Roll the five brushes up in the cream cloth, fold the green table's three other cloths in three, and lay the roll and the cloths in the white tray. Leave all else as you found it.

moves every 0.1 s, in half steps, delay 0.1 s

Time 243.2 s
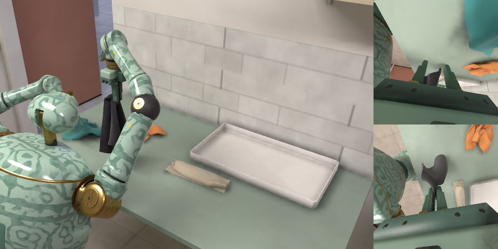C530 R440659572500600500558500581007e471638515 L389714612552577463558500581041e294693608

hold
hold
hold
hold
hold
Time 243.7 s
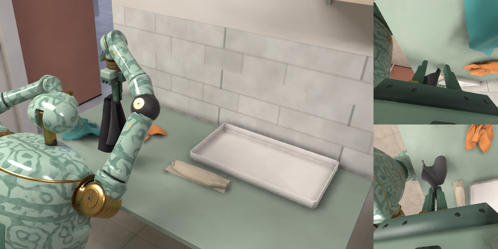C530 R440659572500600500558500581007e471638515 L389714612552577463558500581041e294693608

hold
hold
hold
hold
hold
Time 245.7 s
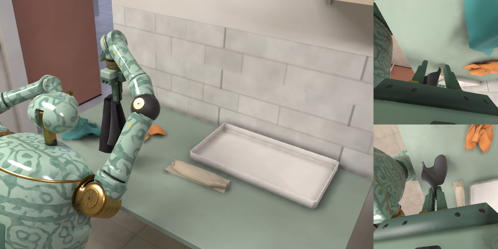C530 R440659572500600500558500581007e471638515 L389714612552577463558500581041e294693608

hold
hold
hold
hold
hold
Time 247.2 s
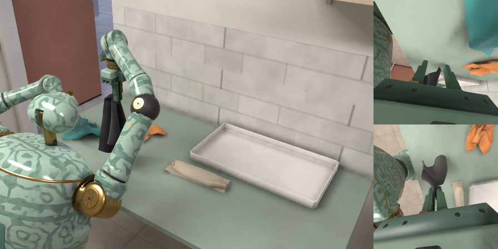C530 R440659572500600500554500584007e471638515 L389713612554575462558500581041e295693608

R502494494500468500500 L516486495493500490500
R502492494500466500500 L518486496491500488500
R502494494500464500500 L518484496492500487500
R502494494501464498500 L518484493492500487500
R502494494501466498500 L519486492491500488500
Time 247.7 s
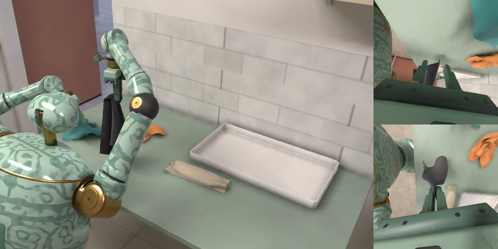C530 R441658571500600500526500597007e470636514 L394710611561566457558500581041e296694608

R502494494500466500500 L522486491490500487500
R504494495500464500500 L523484492491500486500
R505494494500464500500 L523484492491498486500
R503494492500466500500 L523484490491498486500
R503496492502466501500 L524486488491500486500
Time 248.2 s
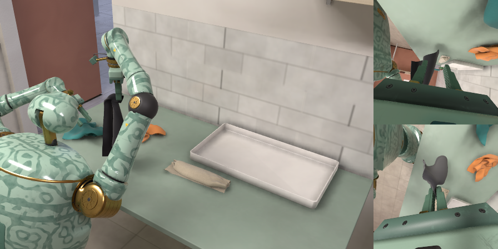C530 R442657570501600500493500600006e470635512 L400706609569554451558500582041e297696609

R502496494502466501500 L524486488490500487500
R502496494500464500500 L526486489490500487500
R502496494500464500500 L526484489491500486500
R502496494500464500500 L527484488491500486500
R505496494500466500500 L528486486491500486500
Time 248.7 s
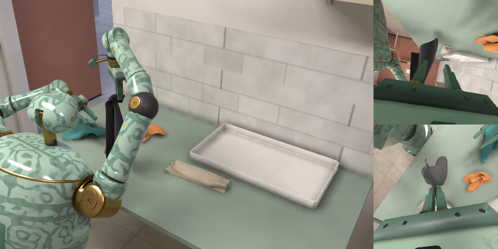C530 R443656569500600500460500592006e470634510 L407702606574540447558501582041e299698611

R502496494500466500500 L526486485491500486500
R502496494500466500500 L526486485491500486500
R502496494500466500500 L528486486492500487500
R502498494500464500500 L529488484492500487500
R502498494500464500500 L528488483491500486500e515508506
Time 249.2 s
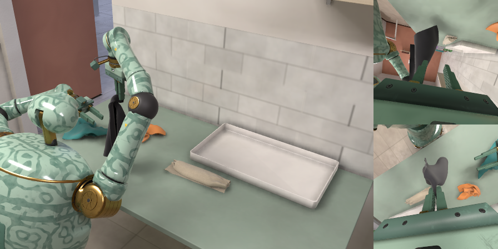C530 R444655567501600500433500574006e470633508 L415698602578526444558500581041e303701613

R502498494500466500500 L528488483490500487500
R502498494500466500500 L530486483490500487500
R504498495500466500500 L529488484492498487500
R504498495500472500500 L522492487493498490500
R501498496502482501500 L514492491495500494500
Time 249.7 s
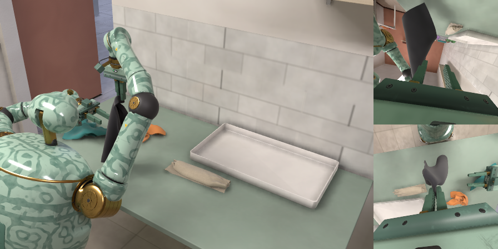C530 R445655566501600500413501548006e471632507 L423696598581512443558500582041e308704615

R500498497502490501500 L508494493498500496500
L502498497
hold
hold
hold
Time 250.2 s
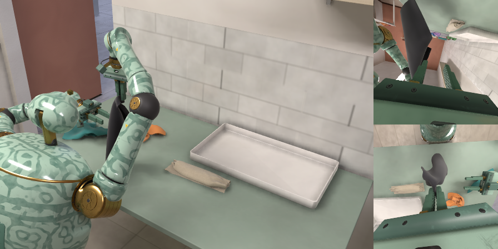C530 R445655566500600500410500543006e471632506 L424695598581509442558500582041e310706615

hold
hold
hold
hold
hold
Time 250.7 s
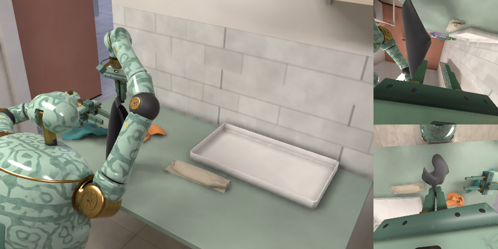C530 R445655566500600500410500543006e471632506 L424695598581509442558500582041e310706615

hold
hold
hold
hold
hold
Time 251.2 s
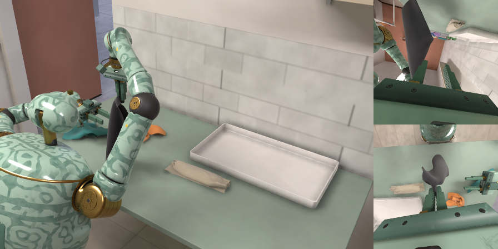C530 R445655566500600500410500543006e471632506 L424695598581509442558500582041e310706615

hold
hold
hold
hold
hold
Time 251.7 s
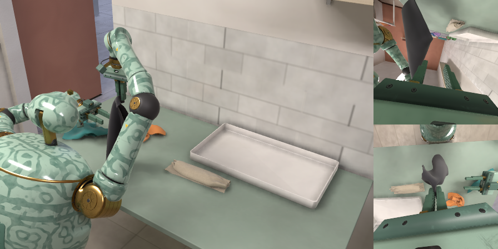C530 R445655566500600500410500543006e471632506 L424695598581509442558500582041e310706615

hold
hold
hold
hold
hold
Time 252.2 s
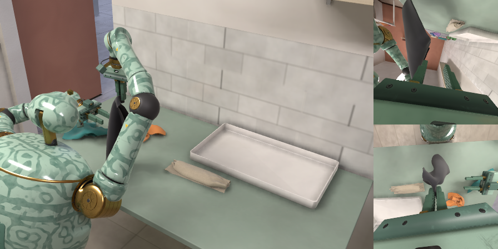C530 R445655566500600500410500543006e471632506 L424695598581509442558500582041e310706615

hold
hold
hold
hold
hold
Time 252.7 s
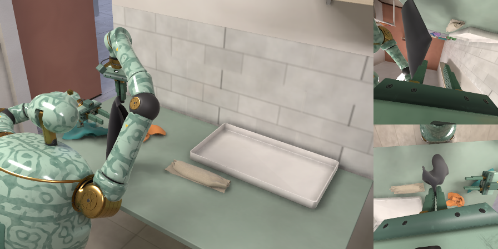C530 R445655566500600500410500543006e471632506 L424695598581509442558500582041e310706615

hold
hold
hold
hold
hold
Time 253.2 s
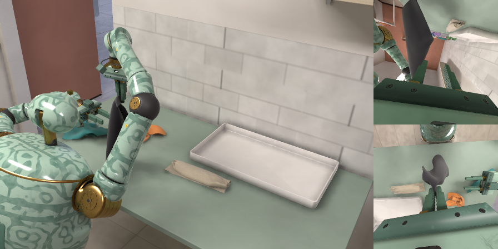C530 R445655566500600500410500543006e471632506 L424695598581509442558500582041e310706615

hold
hold
hold
hold
hold
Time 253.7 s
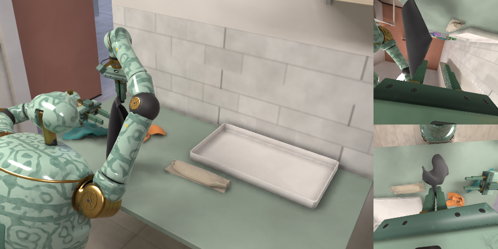C530 R445655566500600500410500543006e471632506 L424695598581509442558500582041e310706615

hold
hold
hold
hold
hold
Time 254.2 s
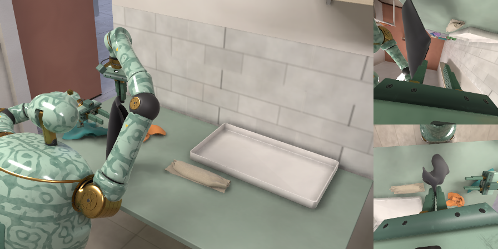C530 R445655566500600500410500543006e471632506 L424695598581509442558500582041e310706615

hold
R498498499500494500497
R498496496500486500500
R498496496500480500500
R500496497500476500500
R498498499500472500500
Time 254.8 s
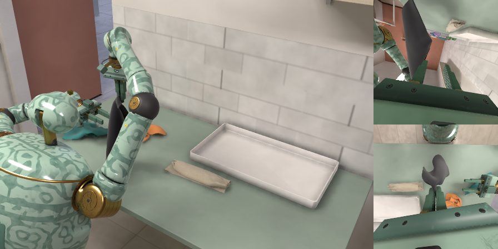C530 R445655566500600500406500535005e471632506 L424695597581509442558500582041e310706615

R497498498500472500504
R497498498500472500500
R500496497500472500500
R500496497500472500500
R498496496500472500500
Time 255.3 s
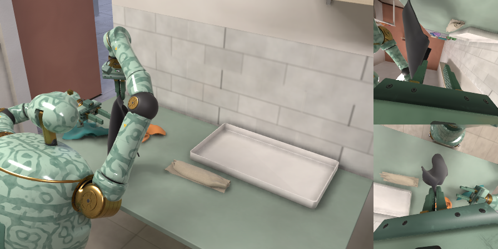C530 R445654566500600500400500509005e470631505 L424695598581509442558500582041e310706615

R497498498500472500500
R497498498500474500500
R500498497500474500500
R498496496500472500500
R498496496499472502500
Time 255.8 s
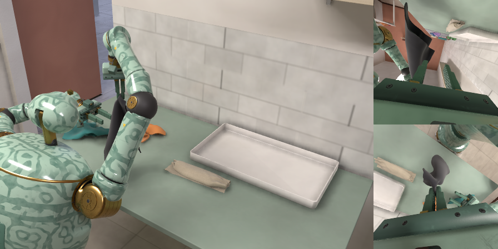C530 R444654565500600500401500484005e470631505 L424695598581509442558500582041e310706615

R497498498499472502500
R498500499500472500500
R500500497500474500500
R498498496500474500500
R498498496500472500500
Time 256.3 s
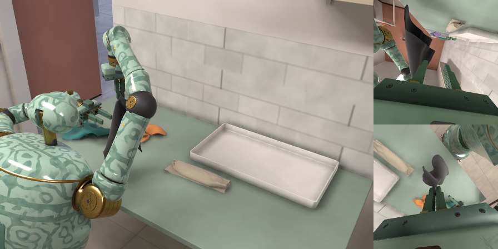C530 R444654565500600499409500459005e469631505 L424695598581509442558500582041e310706615

R500498497500472500500
R500498497500472500500
R500498497502472501500
R497500498502474501500
R497500498500474500500
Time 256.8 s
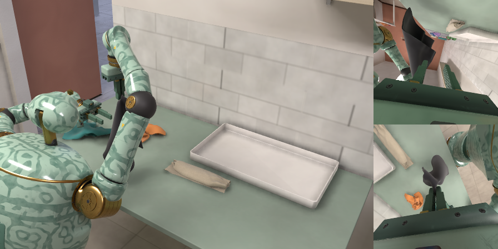C530 R444653565500600500422500437005e469630504 L424695598581509442558500582041e310706615

R498498499500472500500
R500498497500472500500
R498498496500472500500
R498498496500472500500
R497498498500474500500
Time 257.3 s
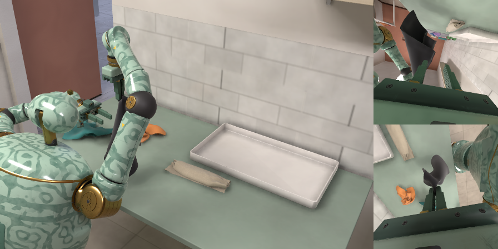C530 R444653564500600500441500419005e469630504 L424695597581509442558500582041e310706615

R500500497500474500500
R500500497500474500500
R500498497500478500500e505504504
R498498499500484500500
hold
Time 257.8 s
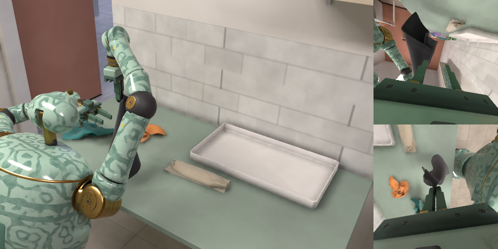C530 R443653564500600500462500408005e469630504 L424695597581509442558500582041e310706615

hold
hold
hold
hold
hold
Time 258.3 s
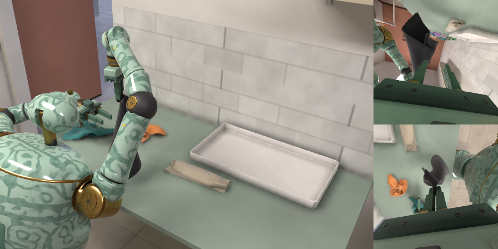C530 R443654564500600499465500406005e469631504 L424695598581509442558500582041e310706615

hold
hold
hold
hold
hold
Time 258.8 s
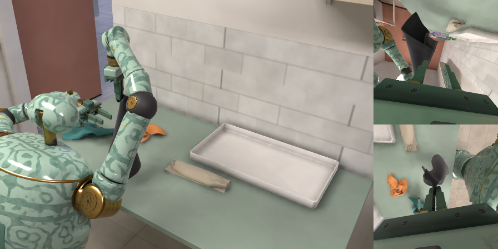C530 R443654564500600499465500407005e469631504 L424695598581509442558500582041e310706615

hold
hold
hold
hold
hold
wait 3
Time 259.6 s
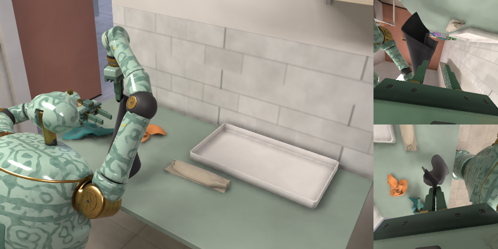C530 R443654564500600499464500407005e469631504 L424695598581509442558500582041e310706615

hold
L501500496500500500497
L510500490
L520500480500500500496
L530498470
L538498463501500498497
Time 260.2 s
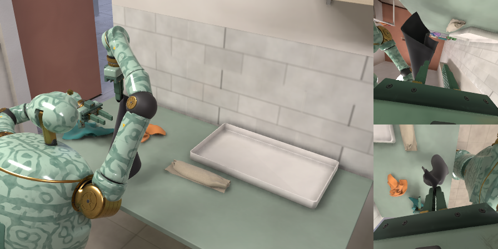C530 R443654564500600499464500407005e469631504 L427695595581509442558500582034e311706616

L543500460
L543500460500500500497
L544500461
L543500462
L545500464
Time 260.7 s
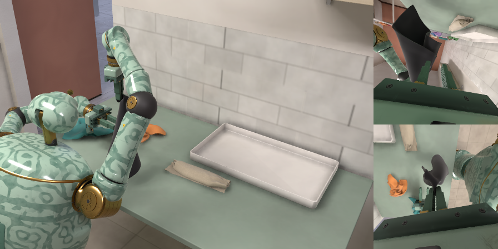C530 R443654564500600499464500407005e469631504 L438695585581509442558500581028e322706619

L542500467
L535500474
L523500482
L510500490
hold
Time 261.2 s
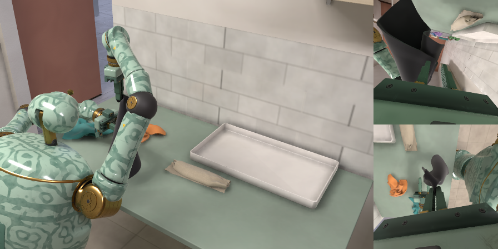C530 R444654564500600499464500407005e469631504 L448696577581509442558500581028e333704621

hold
hold
L501498498500500500494
hold
L498498499
L498498499501500498494
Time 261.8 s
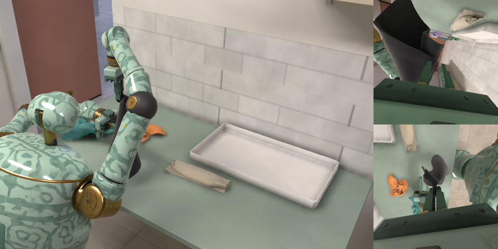C530 R443654564500600499464500407005e469631504 L449696577581509442558500581022e333703621

hold
L498500499500500500497
L498500499500500500494
L498498499500500500496
L500498497500500500497
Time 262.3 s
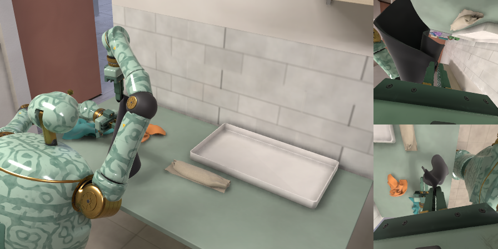C530 R443654564500600499464500407005e469631504 L449696577581509442558500581010e333704621

hold
L500500500500500500497
L500498500
hold
hold
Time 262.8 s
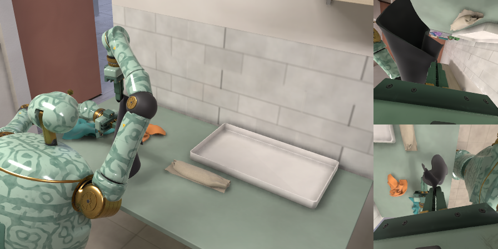C530 R443654564500600499464500407005e469631504 L449696577581509442558500581003e333704621

hold
L498500499500500500504
hold
hold
hold
hold
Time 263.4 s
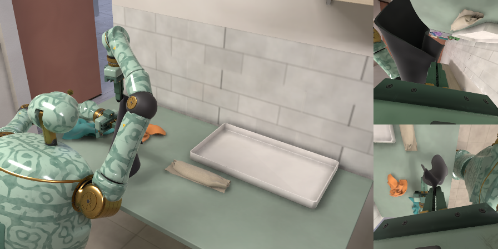C530 R443654564500600499464500407005e469631504 L449696577581509442558500581003e333704621

hold
hold
hold
hold
R497498498500498500500 L487494508502500501500
L471488518504500505500
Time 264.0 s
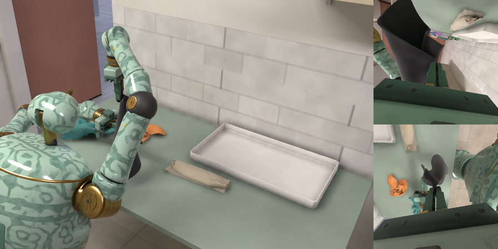C530 R443654564500600499464500407005e469631504 L449696577581509442558500581003e333704621

L454480528506500509500
R500500497502498501500 L446476532507500510500
L446470532509500512500
L447464531511500516500
R501500498 L448458529512500517500
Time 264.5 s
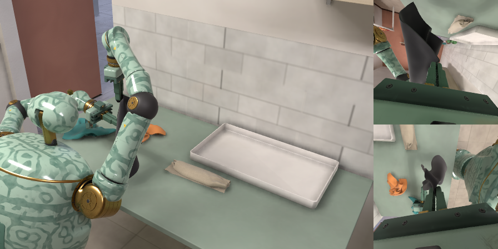C530 R443654564500600500466500406005e470631504 L437690584580518443558500582003e322697620

R502502497 L450454527512500517500
R507504498 L455452524513500520500
R508506499 L457448520513502520500
R510510500 L462444517513502520500
R512512501 L468440513514500521500
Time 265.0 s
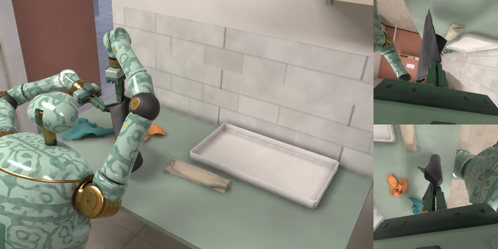C530 R445655564499600500466500406005e472632504 L424678592575538446558500581003e315685617

R512512501 L477436508514500521500
R509512502 L482432501514500521500
R505516504 L487430498514500518500
R502518504 L491430496514500518500
R502520507 L492430494512500517500e535428476
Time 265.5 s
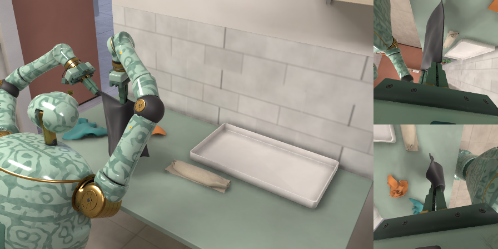C530 R447659565499600500466500406005e475634504 L418661593566558452558500581003e321669615

R502518507 L496432492511498516500
R500516503 L496444495509498512500
R502514501 L495458496507500508500
L494476501
R504506498 L495488504
